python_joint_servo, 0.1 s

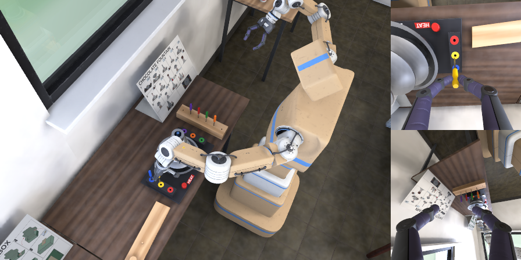R joints 95 70 -58 111 -83 25 -9, 400 -300 376, 32 55 -77, -86 50 0, 65, tips 0 -41 146, 0 40 147. L joints 111 52 -126 66 -67 17 15, 473 516 198, 18 0 -98, 1 100 0, 7, tips 0 11 146, 0 -13 147. Torso joints 542. Base. Camera 104 993 1647, 20 -46 -87, -88 -48 5
right.servo_j([1.653, 1.226, -1.019, 1.933, -1.443, 0.431, -0.160])
right.gripper.move(0.065)
right.move_thumb(0.000, -0.041, 0.146)
right.move_index(0.000, 0.040, 0.147)
left.servo_j([1.946, 0.914, -2.197, 1.160, -1.164, 0.289, 0.256])
left.gripper.move(0.007)
left.move_thumb(0.000, 0.011, 0.146)
left.move_index(0.000, -0.013, 0.147)
torso.move(0.542)
base.move(0.000, 0.000, 0.000)

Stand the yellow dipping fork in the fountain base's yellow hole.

right.gripper.move(0.066)
right.move_thumb(0.000, -0.042, 0.146)
right.move_index(0.000, 0.041, 0.147)
left.servo_j([1.946, 0.912, -2.193, 1.166, -1.166, 0.285, 0.264])
left.gripper.move(0.000)
left.move_thumb(0.000, 0.006, 0.144)
left.move_index(0.000, -0.006, 0.144)
